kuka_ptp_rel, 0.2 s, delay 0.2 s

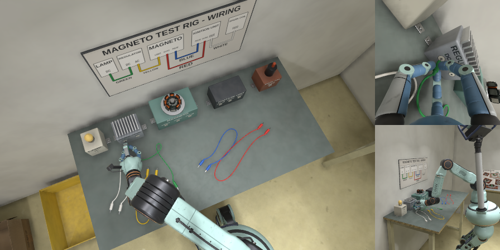R joints -37 46 116 44 -59 47, 535 255 863, 90 -4 -43, 18 -87 45, 8, tips 0 -13 145, 10 5 144, -11 5 144. Torso joints 259. Base. Camera 180 115 2003, 29 -13 -95, -38 -93 1

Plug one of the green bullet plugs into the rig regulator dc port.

PTP_REL {A1 0.44, A2 0.25, A3 -1.01, A4 -0.14, A5 0.68, A6 -0.50}
GRIP(0.0)
SET_thumb({thumb_x 0.0, thumb_y 1.1, thumb_z -0.6})
SET_index({index_x -1.9, index_y -0.6, index_z -1.0})
SET_middle({middle_x 1.5, middle_y -1.0, middle_z -1.0})
